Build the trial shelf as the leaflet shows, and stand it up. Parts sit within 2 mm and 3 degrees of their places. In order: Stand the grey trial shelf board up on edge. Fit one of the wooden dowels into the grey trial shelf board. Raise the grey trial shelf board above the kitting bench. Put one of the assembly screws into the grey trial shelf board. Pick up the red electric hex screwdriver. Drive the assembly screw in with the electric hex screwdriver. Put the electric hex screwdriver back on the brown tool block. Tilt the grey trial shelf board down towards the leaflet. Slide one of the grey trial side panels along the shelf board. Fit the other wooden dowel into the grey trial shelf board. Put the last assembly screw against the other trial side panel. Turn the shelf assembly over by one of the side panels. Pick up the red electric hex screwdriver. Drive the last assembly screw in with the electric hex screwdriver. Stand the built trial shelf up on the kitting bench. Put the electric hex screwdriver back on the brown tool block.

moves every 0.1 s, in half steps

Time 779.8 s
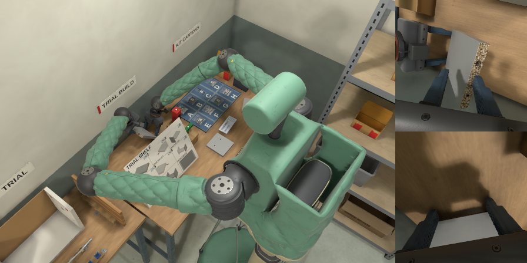C555 R440947565475591467580500440075e553816587 L425910546521593529445536425039e405817409

R502492498496500502500 L534482537502500498500
R500490498494500505500 L534488537496500502500
R500490496494500505500 L534494537491500507500
R502494498494500505500 L529494533487500511500
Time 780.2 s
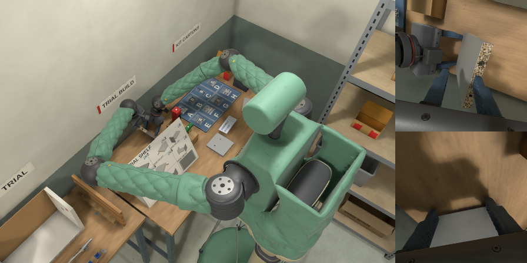C555 R440946565473590465580500440075e555817588 L431907553518595524443530423039e407814418

R502496496494500505500 L527498530485500513500
R500496496494500505500 L526500526483500514500
R500498498494500505500 L524502524483500512500
L522504524481500514500
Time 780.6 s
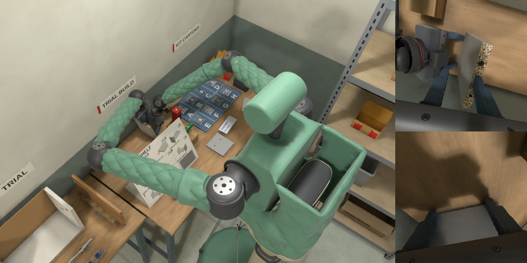C555 R441946565471587461580500440075e558820588 L436906559508599511441513420039e411809433

R500498496496500502500 L522506524481500514500
R497496494496500502500 L520506522485500511500
R499496494496500502500 L518508518487500511500
R498494496496500502500 L515508515487500511500
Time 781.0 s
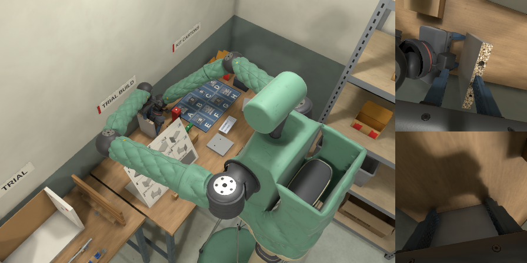C555 R441946565469586459580500440075e559822588 L440906565498600499440498420039e418806446

R500496498498500502500 L515510515487500509500
R502496498498500502500 L511508507490500505500
hold
hold
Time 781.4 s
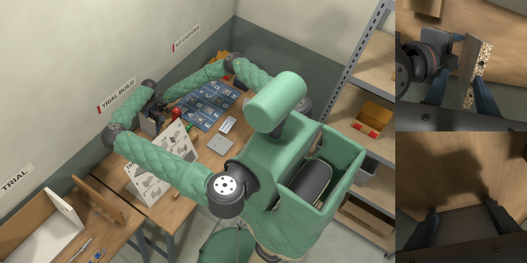C555 R441946565469585457580500440075e560823588 L441906567495600493441491420039e423805453

hold
R502498498
hold
hold
hold
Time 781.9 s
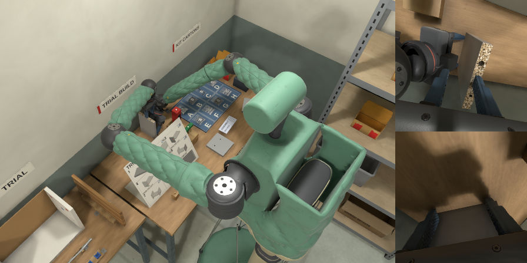C555 R441946565469585457580500440075e561823588 L441906567495600493441491420039e423805454

R509488509 L502484496
R518476520 L501466494
R520450524 L500468496
R518426516 L501484492502500500521
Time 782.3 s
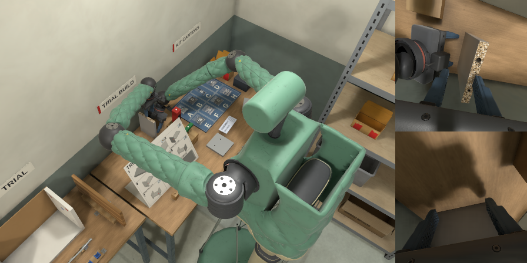C555 R444942569469585457580500440075e565819591 L441902567495600493441491420039e422803453

R516414517 L501490472510502495500
R515414515 L498490452515502491500
R513416515 L494492458511500491500
R513416515
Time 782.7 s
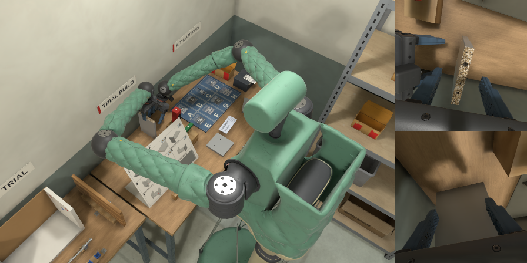C555 R447924573468585458580500440075e572807596 L441901560500600500440500420060e415803442

R514418519500500500500
R516418521
R518418516
R516414517e511462507
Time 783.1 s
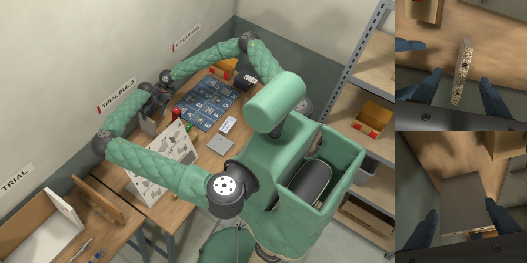C555 R450907578468585458580500440075e579797600 L441901561500600500440500420060e415803443

R513416513
R515414513502498500500
R527408508506492499500
R540402502510488501497
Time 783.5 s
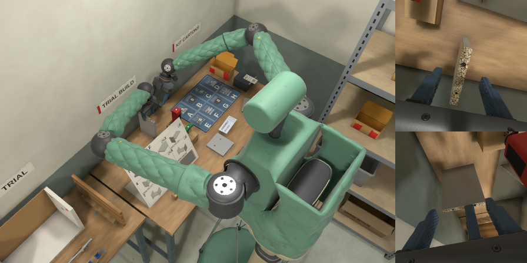C555 R454888581469586459581501442075e587785602 L441901560500600500440500420060e415803442

R553406487514484501500
R560416472514484501495
R564424456514484499500
R567436446512482499493
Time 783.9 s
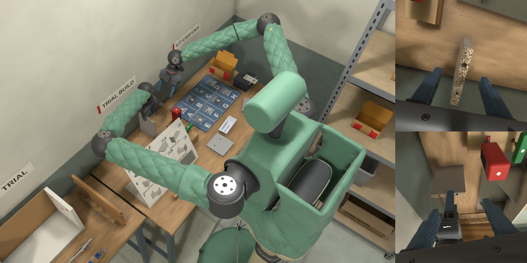C555 R467870576473589465587508452067e600772603 L441901560500600500440500420060e415803442

R566446432512482499500e534464499
R563460424512484499494e524470498
R558472412514482499500e510474497
R552484405512482497494e492480497
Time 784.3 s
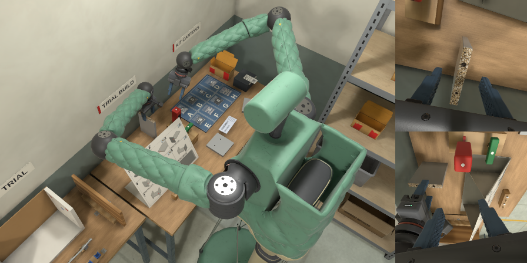C555 R480861561477593470593512464054e609763603 L441901560500600500440500420060e415803442

R545498397512482497500e474484496
R535508398512482499494e462490497
R529518397512482499500e445494497
R523526396512482497494e427498495
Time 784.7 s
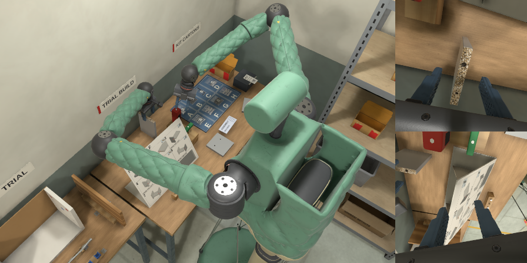C555 R489863539481595476597514478042e603758602 L441901560500600500440500420060e415803442

R517532398510482497500e413502492 Le510506519
R513536396510482497494
R509540399512482497500
R507546403512482497494
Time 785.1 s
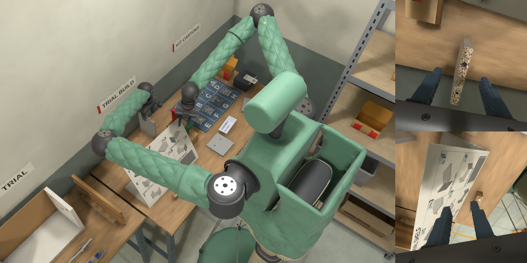C555 R491871518486597482599513493030e583758599 L441901560500600500440500420060e415802443

R503548405510482497500e398548481
R501552403510482497497e400568481
R500554408510482495500e395566471
R500558410510482495500e386554458
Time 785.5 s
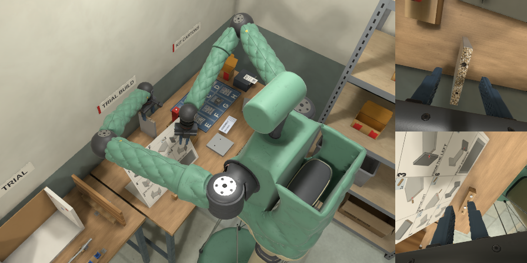C555 R492883498491599488599510507021e560769594 L441901560500600500440500420060e415802443

R496562410510482495500e383554448
R494564412510482497500e403578455 L500496496
R494570416510482495500e420602455
R497576422510482495500e421592449
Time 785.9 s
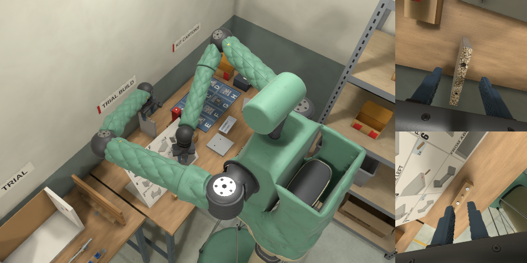C555 R490898479496600494598505521021e538785584 L441901560500600500440500420060e416802443

R496582436510482495500e422570443
R499588450508482495500e452590454
R499580470506488497500e490600477
R503570488502494500500
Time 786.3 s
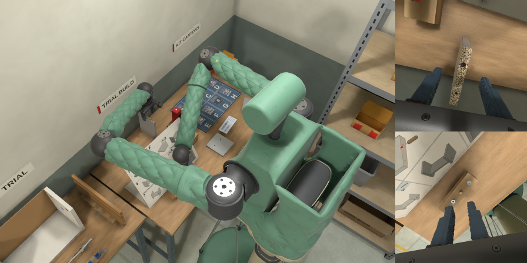C555 R489916469500600500594500533021e527804574 L441901560500600500440501420060e415802443

R502538498
R502510500
R502498500
hold
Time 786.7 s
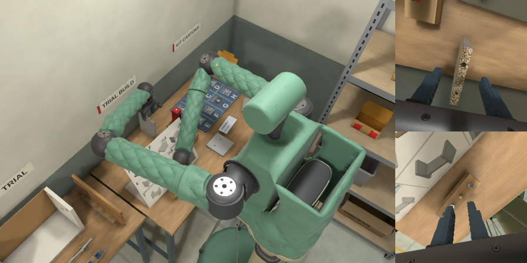C555 R490921469500600500594500534021e527809573 L441901560500600500440500420060e415802443

hold
hold
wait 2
L502496498
hold
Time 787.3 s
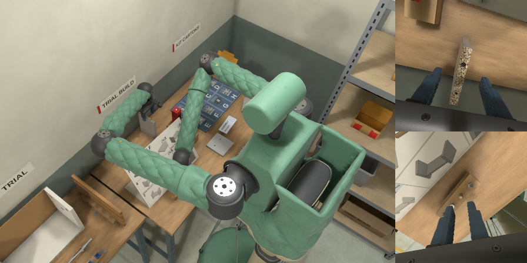C555 R489921469499600500594501534021e527809573 L441901560500600500440500420060e415802443

hold
hold
R502516498 L502516498
R502534498 L502534498
R502542498 L502546498500498500500
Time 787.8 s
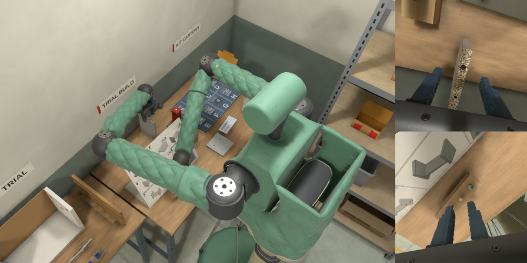C555 R489925469499600500594501534021e528812572 L441905560500600500440500420060e416804443

R502540498e512542495 L502546498
R502532498502500500500e520548498 L502548498
R502524498e522544502 L502544500500500502460
R502520498e516532501 L504526498500500502460
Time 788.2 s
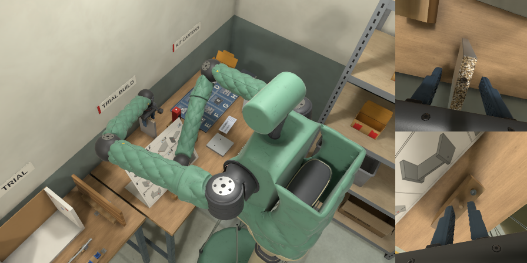C555 R489933468500600500594500534021e531821572 L441916560500600500441500419056e418810445

R502518498e508518499 L504506498500500500460
R502508498 L500496498500500500466
R502502498
hold
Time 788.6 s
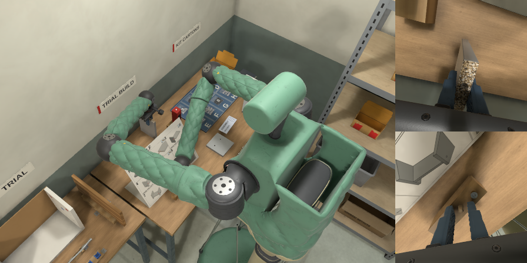C555 R489935468500600501594500534021e532824571 L441917560500600500441500419015e419811445

R502498500500500500479
hold
hold
hold
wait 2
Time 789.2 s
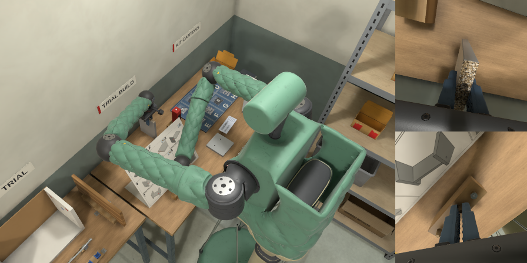C555 R489935469500600500594500534006e532824571 L441917560500600500441500419015e419811445

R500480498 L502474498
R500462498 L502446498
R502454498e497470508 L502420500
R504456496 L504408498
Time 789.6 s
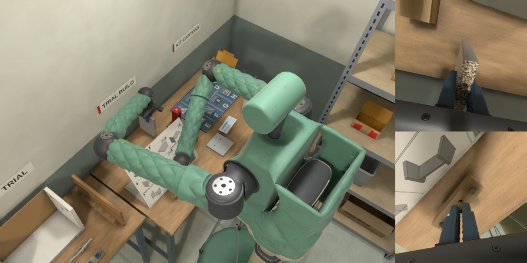C555 R489929469500600500594500534006e531820573 L441908560500600500441500419015e417806444

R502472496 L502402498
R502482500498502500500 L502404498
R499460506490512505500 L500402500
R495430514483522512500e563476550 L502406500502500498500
